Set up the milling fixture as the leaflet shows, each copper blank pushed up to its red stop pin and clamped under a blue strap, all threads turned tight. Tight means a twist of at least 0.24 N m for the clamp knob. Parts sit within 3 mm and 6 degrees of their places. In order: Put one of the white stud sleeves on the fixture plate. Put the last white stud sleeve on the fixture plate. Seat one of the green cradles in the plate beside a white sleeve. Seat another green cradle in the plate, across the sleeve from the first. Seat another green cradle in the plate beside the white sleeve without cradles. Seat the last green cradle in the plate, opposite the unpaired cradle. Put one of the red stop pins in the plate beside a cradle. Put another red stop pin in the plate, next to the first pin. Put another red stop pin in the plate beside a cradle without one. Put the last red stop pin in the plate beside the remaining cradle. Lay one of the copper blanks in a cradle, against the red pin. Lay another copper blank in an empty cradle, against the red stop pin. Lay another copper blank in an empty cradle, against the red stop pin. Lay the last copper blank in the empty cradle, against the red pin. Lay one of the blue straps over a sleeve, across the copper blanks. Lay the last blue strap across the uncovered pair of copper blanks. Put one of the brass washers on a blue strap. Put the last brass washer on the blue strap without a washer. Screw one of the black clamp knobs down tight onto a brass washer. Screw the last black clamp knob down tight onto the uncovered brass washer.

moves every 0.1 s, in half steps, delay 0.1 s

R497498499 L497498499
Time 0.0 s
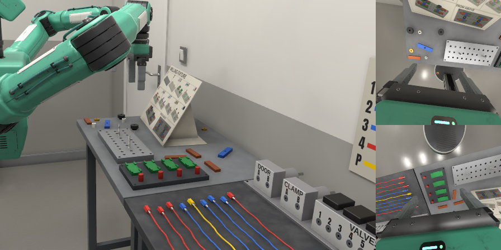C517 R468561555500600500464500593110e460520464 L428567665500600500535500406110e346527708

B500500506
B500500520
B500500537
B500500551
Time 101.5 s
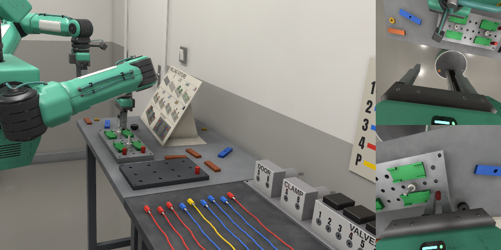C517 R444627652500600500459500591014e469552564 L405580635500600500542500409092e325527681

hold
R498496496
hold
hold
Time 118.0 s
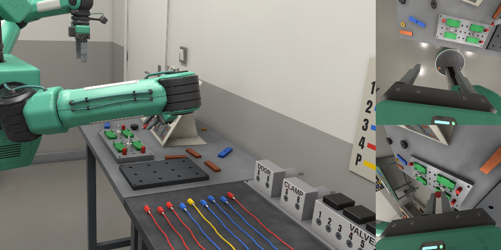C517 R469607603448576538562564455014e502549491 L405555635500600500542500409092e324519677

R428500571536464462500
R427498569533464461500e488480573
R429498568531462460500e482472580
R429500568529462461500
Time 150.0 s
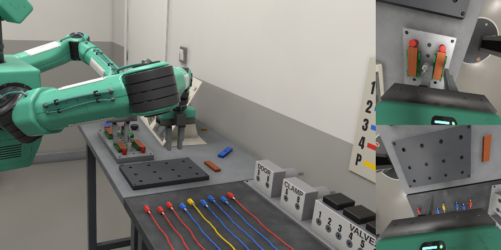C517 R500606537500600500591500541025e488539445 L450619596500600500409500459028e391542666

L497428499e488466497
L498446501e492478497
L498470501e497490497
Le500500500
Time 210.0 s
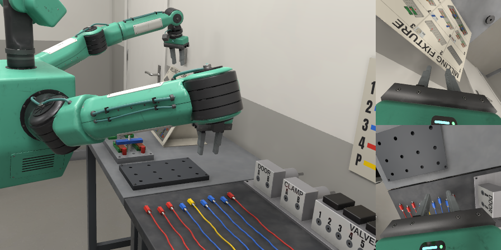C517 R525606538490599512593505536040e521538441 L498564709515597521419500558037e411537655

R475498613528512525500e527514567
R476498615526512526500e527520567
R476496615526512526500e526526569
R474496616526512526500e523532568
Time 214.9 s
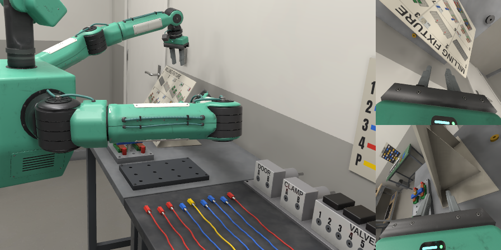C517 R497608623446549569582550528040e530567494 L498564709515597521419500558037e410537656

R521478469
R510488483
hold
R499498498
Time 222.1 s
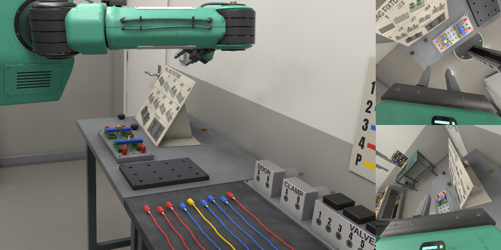C517 R502545618446549569582550528040e532506487 L433520652500600500462500408037e345486672

R498460496e500464504 L498460496e504460500
R499460498e500466504 L498460496e505462502
R499456498e500462504 L500456496e507458501
R498454496e500460504 L500454496e506456499
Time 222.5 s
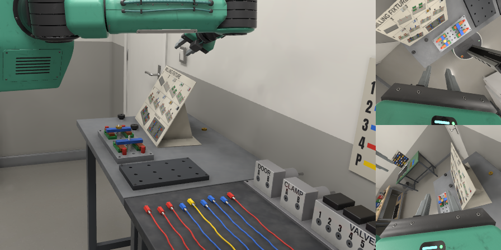C517 R502536618446549569582550528040e531498487 L433511652500600500462500408037e345477672

R498460496e500466504 L498460496e504462500
R498464496e500470504 L498462496e505464502
R498464496e500468504 L498466496e505462502
R500470496e500470504 L498472496e503464501
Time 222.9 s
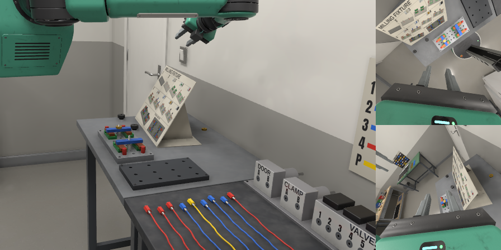C517 R501529618446549569582550528040e532491487 L433504652500600500462500408037e345471672

R500480496e500482504 L498480496e504476500
R498488496e500494504 L499486498e504486500
Le507496501
hold
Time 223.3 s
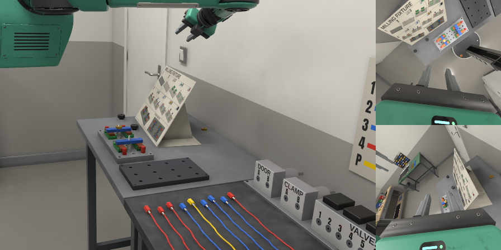C517 R501525618446549569582550528040e532486487 L433501652500600500462500408037e344465672

hold
hold
hold
B501503495
B502510486
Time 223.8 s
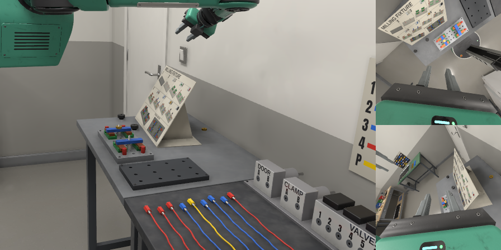C517 R502525617447549569582550528040e531486487 L434501652500600500461500408037e345465672

B504518475
B506526465
B508533455
B509540445
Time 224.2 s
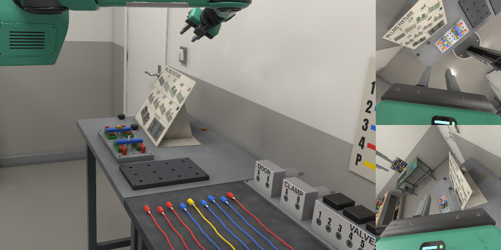C517 R508525614454549574584550519040e523486482 L444501655500600500452500412037e358465686

B511545437
B513549431
R499498498 L498498496 B514552427
B514554424
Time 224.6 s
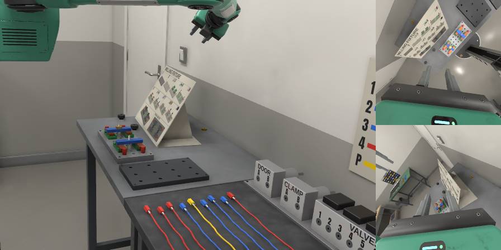C517 R517525608468549581587550504040e511486476 L461501660500600500437500422037e378465702

B514555423
B515555423
B514553425
B513550430
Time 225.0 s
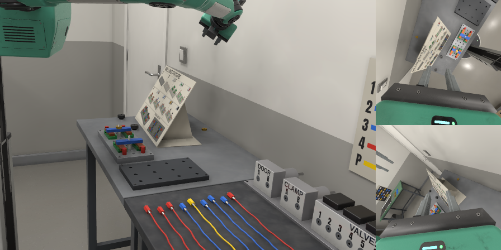C517 R528525597490549587585550481040e485486470 L488501661500600500419500442037e423465725

B512546436
B510541442
B508535451
B507528461
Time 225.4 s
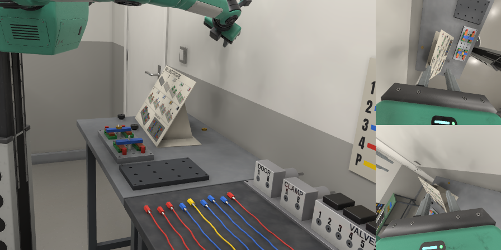C517 R534525587506549587580550467040e469486469 L506501658500600500410500457037e453465732

B505521471
B503513482
hold
hold
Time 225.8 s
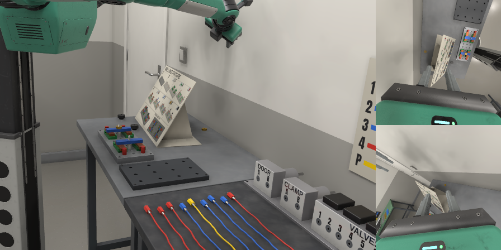C517 R536525584511549587578550462040e464486470 L512501656500600500407500462037e464465733

hold
hold
hold
L499504503500500500540
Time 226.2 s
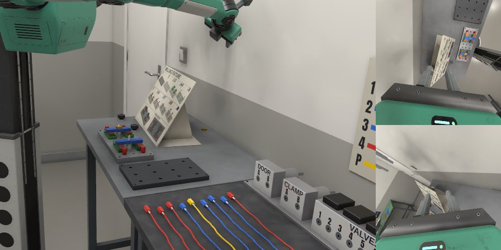C517 R535525583511549587578550462040e464486470 L511501655500600500407500462037e463465733

L503528507500498500540
L506554513500496500529
L508576518500494500500
L510588522500492500500
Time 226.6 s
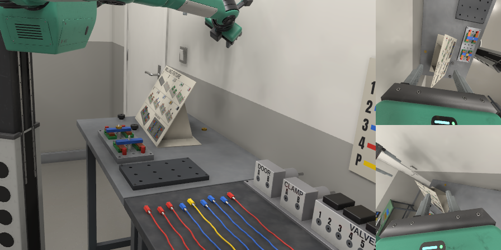C517 R536525584511549587578550462040e464486470 L513509658500600500408500460079e463468734

L511594526500492500500e494532511
L513596525499492498500e493528510
L513596525501492497500e495528509
L510596524502494499500
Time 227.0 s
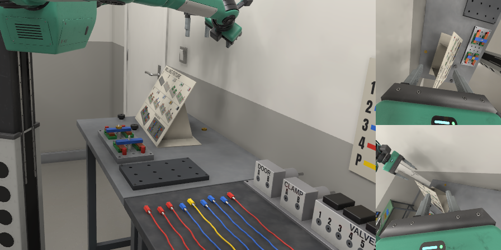C517 R536525584511549587578550462040e464486470 L517533664500600500411500454079e460478738

L510596524500494500500
L513596525499492498500
L513594525499492498500
L513594525500492500500e509520496
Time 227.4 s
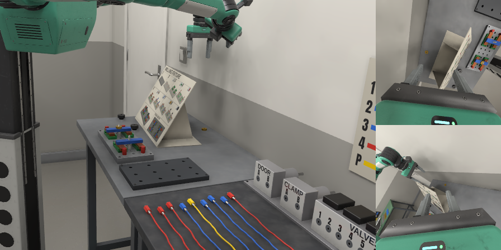C517 R536525584511549587578550462040e464486470 L520553669500600500414500450079e459483739

L513596525502492499500
L512594523501492497500
L512594523499492498500
L513594525499492498500
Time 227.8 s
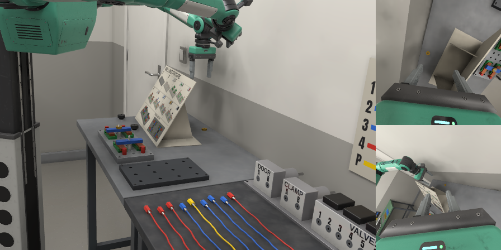C517 R536525584511549587578550462040e464486470 L524577676500600500417500444079e462490738

L513594525502492499500e523528483
L513594525502492499500e528524479
L513596525499492498500e529530476
L512596523499494498500
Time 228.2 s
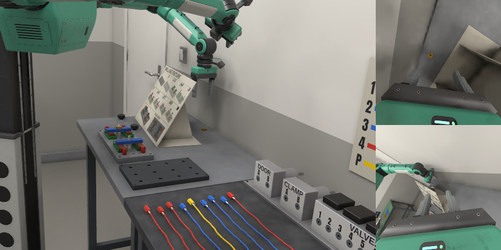C517 R536525584511549587578550462040e464486470 L527596681500600500420500440079e465495736

L510594518499496498500
L506594513501496497500
L501584508
L498572501500500500500e526534469
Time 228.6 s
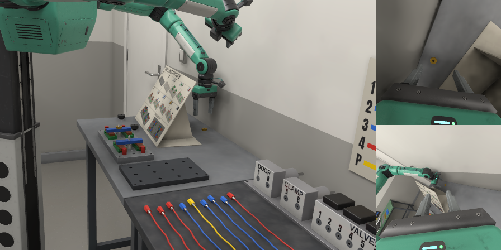C517 R536525584511549587578550462040e464486470 L529618685500600500422500437079e470504731

L498550496
L498530496
L497512499
L496502500
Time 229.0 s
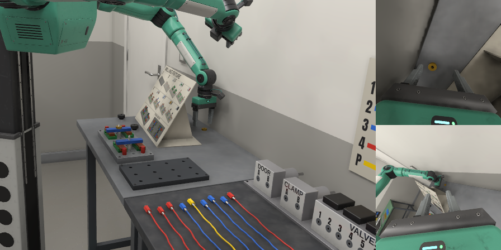C517 R536525583511549587578550462040e464486470 L530628685500600500422500437079e474510726

hold
hold
R497498497
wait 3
L496510500
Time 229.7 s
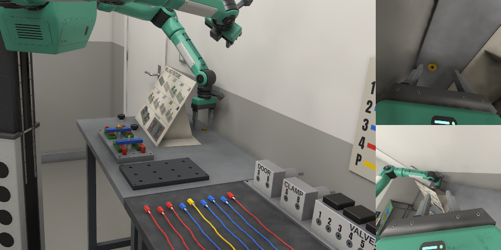C517 R536525583511549587578550462040e464486470 L529629685500600500422500437079e474510726

L494522501
L494524501
L496520500
L496512500
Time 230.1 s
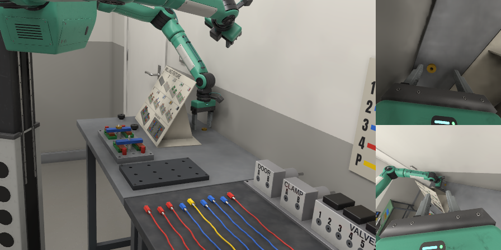C517 R535525584511549587578550462040e464486470 L529633685500600500422500437079e475513724

L497502499
hold
L497498499501500497460
L497498499502500499460
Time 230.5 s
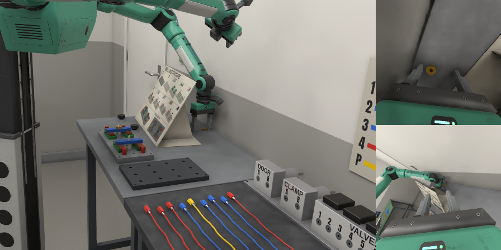C517 R535525584511549587578550462040e464486470 L529635685500600500422500437079e475513724

L497496499500500500460
L499496498500500500462
L497498499500500500500
hold
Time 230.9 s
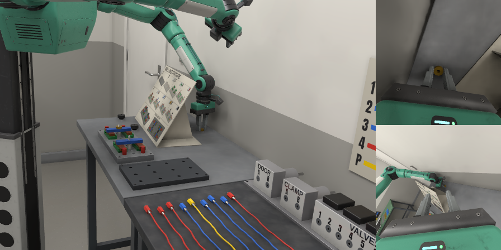C517 R536525583511549587578550462040e464486470 L529635685500600500422500437024e475513724

hold
hold
L498470495501494502500
L499440487502488504500e504472505
L503420468502482505500e511462500
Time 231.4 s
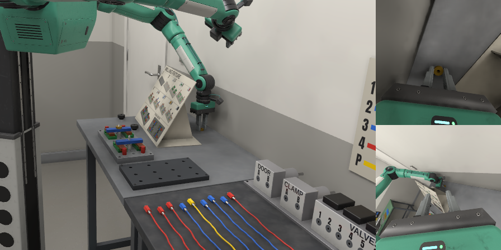C517 R536525584511549587578550462040e464486470 L529630685499600500424500435023e474510726

L504418448503480507500e518466490
L509422431504478509500
L511430416504476509500
L514436411506476508500
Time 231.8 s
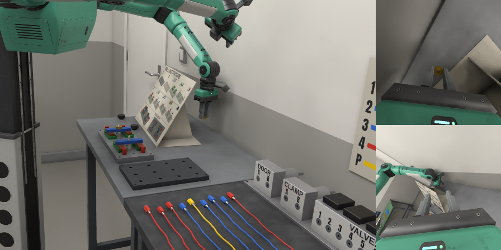C517 R535525584511549587578550462040e464486470 L530616675495600502434498425023e477505724

L515438409505476507500
L513440409505476507500e545484443
L513438409505476507500e548478435
L513438409507476506500
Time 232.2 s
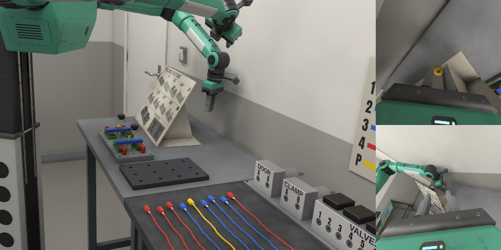C517 R536525583511549587578550462040e464486470 L534601653488599504451498413023e489499711

L511438410507478506500
L511438410508478508500
L506442410508476508500e537482425
L489448409507476506500e533482426
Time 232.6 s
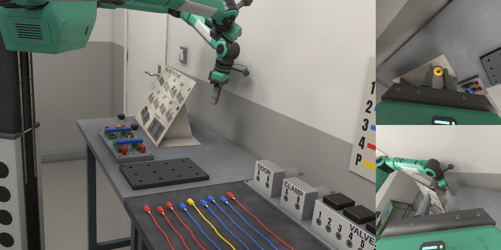C517 R535525583511549587578550462040e464486470 L537587633481598507468501405023e497495696

L465458410505478502500e526486439
L439480424503478497500e514492463
L417502445501476493500e506498484
L403518464500476491500
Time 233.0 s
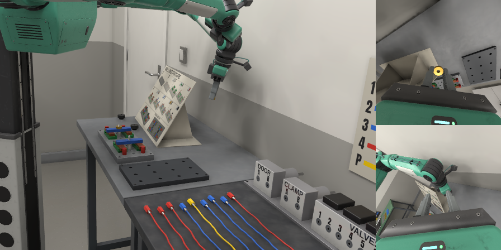C517 R535525583511549587578550462040e464486470 L528581615480598508485505401023e500492689

L398526477500476491500
L398532481500476491500
L398534481500476489500
L398532481498476490500e502516490
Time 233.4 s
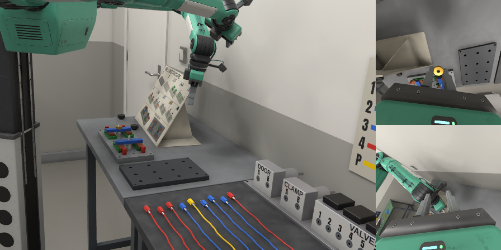C517 R535525583511549587578550462040e464486470 L506588610487599505503506400023e499495690

L398532481499476492500
L398532481499476492500
L398532481499476492500
L398532481499476492500
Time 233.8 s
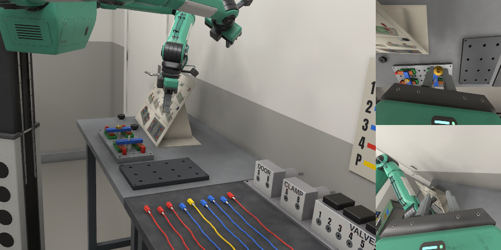C517 R535525583511549587578550462040e464486470 L484595605493600502522504402023e500501686

L401534482499476492500e504552459
L405536483499480492500e502556455
L414538483497482493500e497562458
L439546490
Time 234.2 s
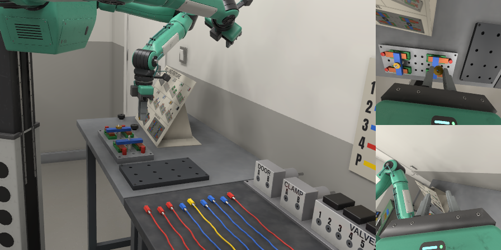C517 R535525583511549587578550462040e464486470 L464603601499600501538501407023e501514677

L471550498
L489542500500500500500
L495530502e489530505
L499514503e491520508
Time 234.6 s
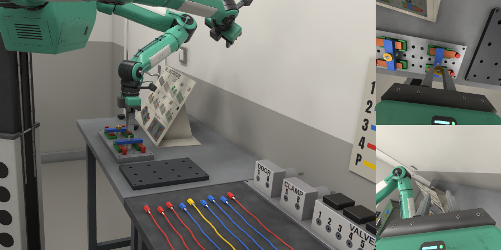C517 R535525583511549587578550462040e464486470 L458613600500600500540500409023e498523675

hold
L498498501
hold
hold
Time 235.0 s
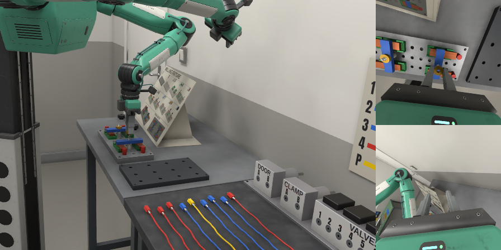C517 R535525583511549587578550462040e464486470 L458614600500600500540500409023e498524676

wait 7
L499502503
L497506503
L496508502
L496510502
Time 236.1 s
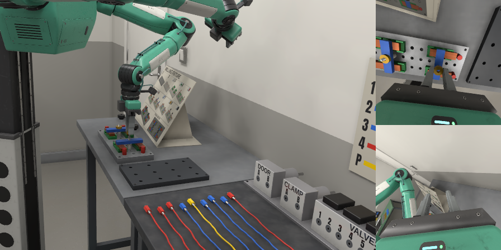C517 R535525583511549587578550462040e464486470 L458615600500600500541500409023e498525676

L496510502
L496510502
L498510501
L498510501
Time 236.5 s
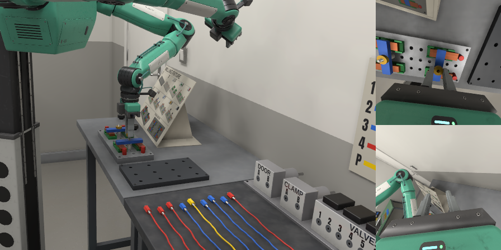C517 R535525583511549587578550462040e464486470 L457618601500600500541500409023e497527676

L498510501
L498510501
L498510501
L498510501
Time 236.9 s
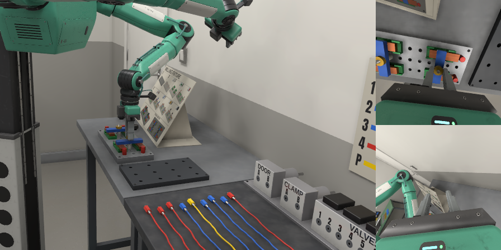C517 R535525583511549587578550462040e464486470 L457620601500600500541500409023e496528676

L498506501
L498498501
hold
hold
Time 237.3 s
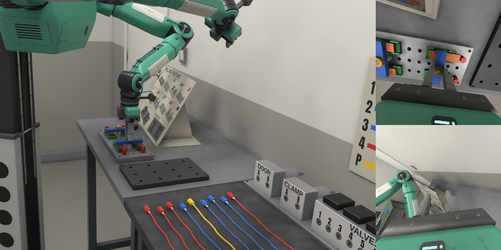C517 R535525583511549587578550462040e464486470 L457621600500600500541500409023e496529676

hold
hold
hold
L498498501500500500514
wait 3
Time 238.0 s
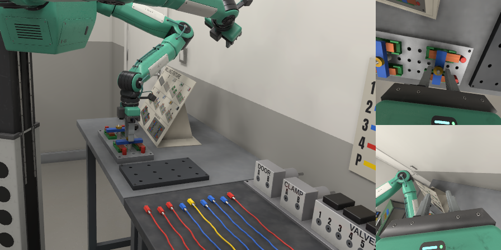C517 R535525583511549587578550462040e464486470 L458621600500600500541500409037e496529676

hold
hold
L497472503500496500500
L497448514500490500521
L494452546500482500500e487486565
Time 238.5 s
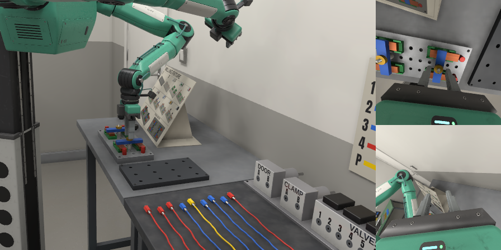C517 R535525583511549587578550462040e464486470 L458617601500600500543500410038e496528677

L489468579502472499500e465504605
L488484601502466499500e450504625
L488494608500464500500e428506636
L488498608500464500500e419498634
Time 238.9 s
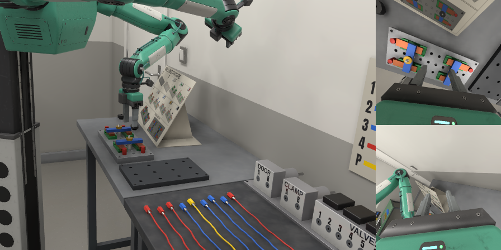C517 R535525583511549587578550462040e464486470 L456611622500600500564500423058e485527704

L489500605501464497500e421480620
L488500603502464499500e421464609
L489498605500464500500e412452604
L489498605500466500500e409444597
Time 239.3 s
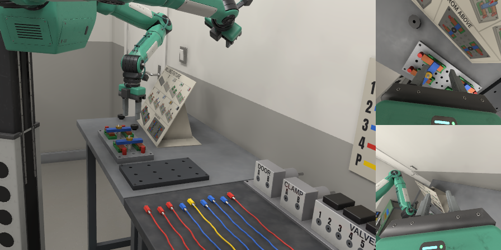C517 R535525583511549587578550462040e464486470 L454611645500600500582500443058e466520730

L489502605500466500500e405444583
L489512601502470499500
L491528594502476499500
L497548569
